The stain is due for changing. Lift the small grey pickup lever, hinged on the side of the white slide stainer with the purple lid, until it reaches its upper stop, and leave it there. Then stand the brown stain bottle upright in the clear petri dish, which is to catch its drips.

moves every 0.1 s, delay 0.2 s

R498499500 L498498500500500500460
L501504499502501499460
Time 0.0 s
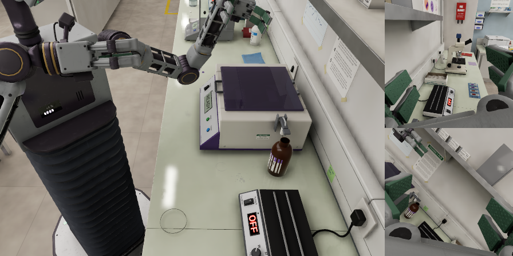C543 R470571389595507531531459414112e366639321 L541581453512507401406469486112e492666529

L507512497504502498460
L514523496507502497460
L521532494510503497474
L524538493512504496500
L525540494512505496500
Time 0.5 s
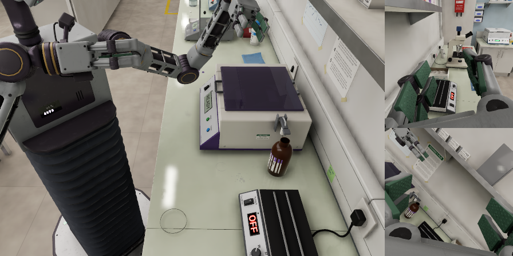C543 R470571389595507531531459414112e366639321 L546588452510514401405473486052e492666530

L526540494512505495500
L526540494512504495500
L526540494513504495500
L526540495513504496500
L525540494513504496500
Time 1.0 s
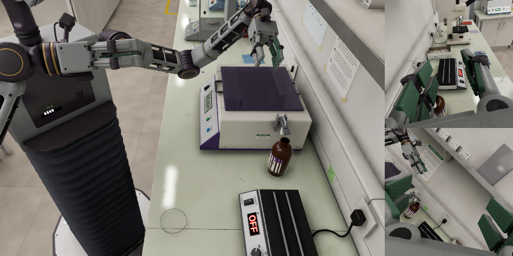C543 R470571389595508531531459414112e366639321 L561611448503535406402483490050e493662532

L524541493513504495500
L522541490513504495500
L520542487512504495500e511487492
L515541484512504495500e511491488
L510539481512503495500e511494486
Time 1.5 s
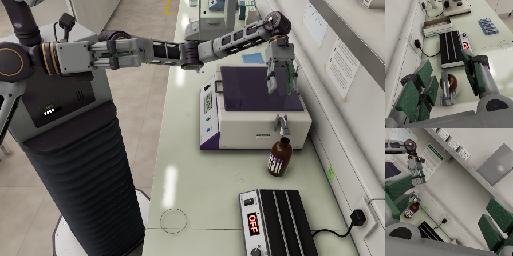C543 R470571389595508531531459414112e366639321 L575633444499556417400492496050e498652534

L505532481511503495500
L501523484508502496500
L499512490505501498500
L498504496
L498499499500500499500
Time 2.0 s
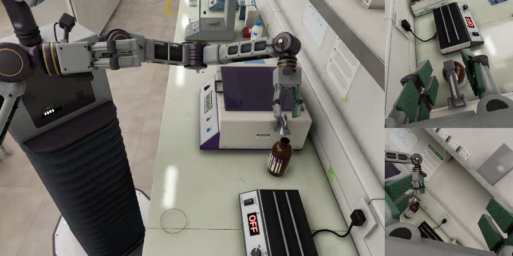C543 R470571388595508531531459414112e366639321 L580652435498570429400499502050e503649528

hold
hold
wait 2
L496496500
hold
hold
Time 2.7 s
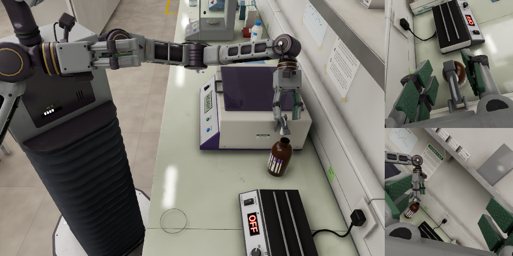C543 R470571389595507531531459414112e366639321 L580652434499571430400500502050e503649527

hold
L499504494
R498498500 L500511487
L500516482
L500517481
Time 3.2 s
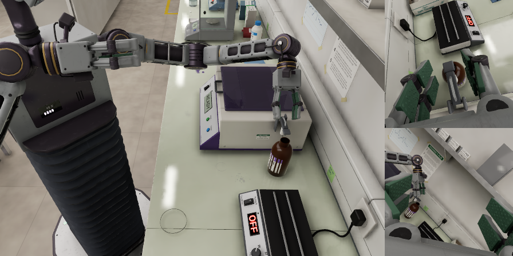C543 R470571389595507531531459414112e366639321 L580653433499571430400500502050e503650527

L499514484
L498510489
L497504495
hold
hold
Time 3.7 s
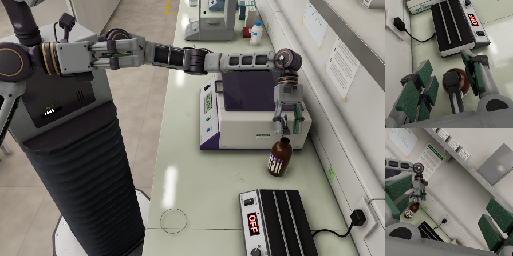C543 R470571388595508531531459414112e366639321 L581661425499571430400500502050e504653522

hold
L499498500500500500471
hold
L498498500
hold
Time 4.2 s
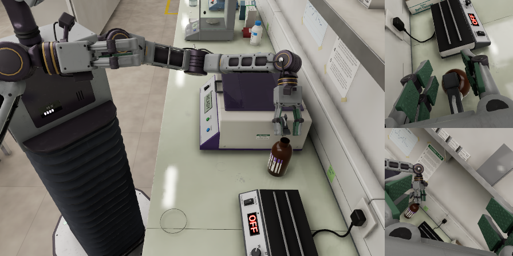C543 R470571389595507531531459414112e366639321 L581662424499571429400500502048e504653521

hold
L498493500499500500500
L498487500498500500500
L498480503497500500500
L498478505497500500500
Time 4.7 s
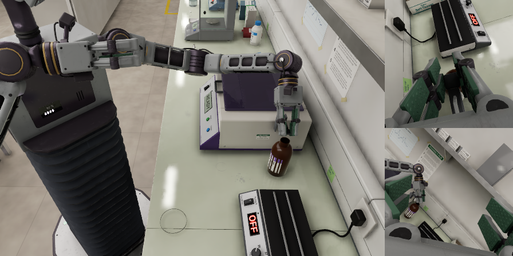C543 R470571389595508531531459414112e366639321 L581661424499571429400500502023e504653521

L499476510496500500500
L499475514495500500500e500498502
L499477518496499500500
L499481520496499500500
L499485523496500500500
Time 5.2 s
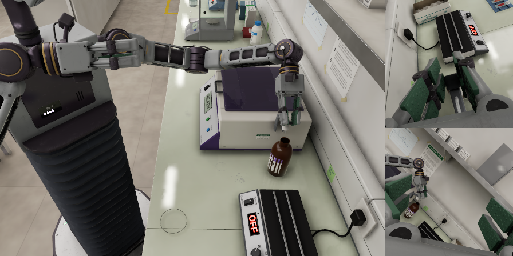C543 R470571388595507531531459414112e366639321 L581650427498565424400500502024e504651523

L499488525496500500500
L499493525497500500500
L499497522498500501500
L499500517
L499502511
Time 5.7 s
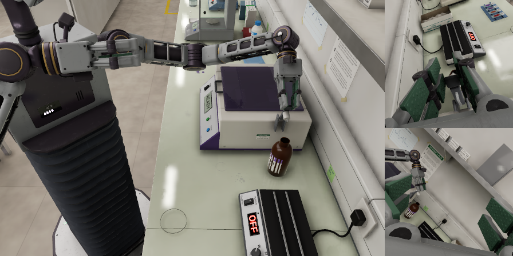C543 R470571389595507531531459414112e366639321 L581642438499558419400500502024e501651529

L499502507501499500500
hold
hold
hold
L499500504502500500540
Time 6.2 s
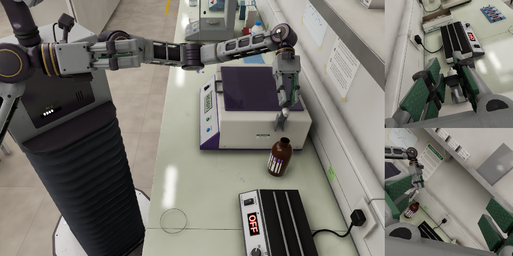C543 R470571388595507531531459414112e366639321 L581642442499556417400500501024e499652531

L499499504502500500540
L498497502501500500540
L497496499501500500540
R497499498 L497496497501500500540
L498495495501499500527
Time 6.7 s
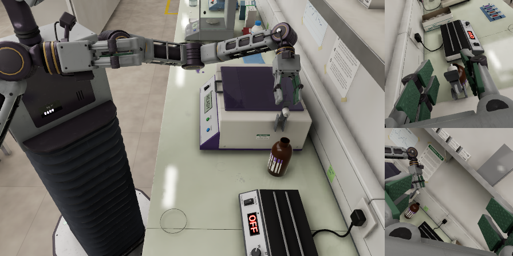C543 R471571389595508531531459414112e366639321 L581642444499557418400500501058e500651532

L497492495501496500500
L496488495502492500500
L495486493503487500500e498498505
L495486492504483501500
L494487492503481501500
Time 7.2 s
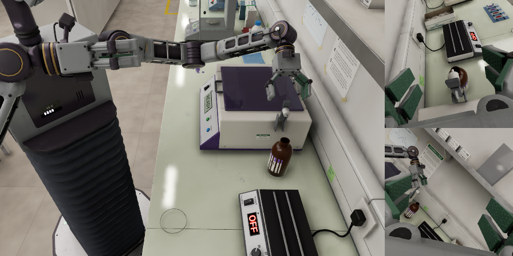C543 R470571388595507531531459414112e366639321 L581639441503559419400499495104e500650533

L493490493502481500500
L493493494502481500500
L493494495502480501500
L493495496501480501500
L493497496501481501500e500496503
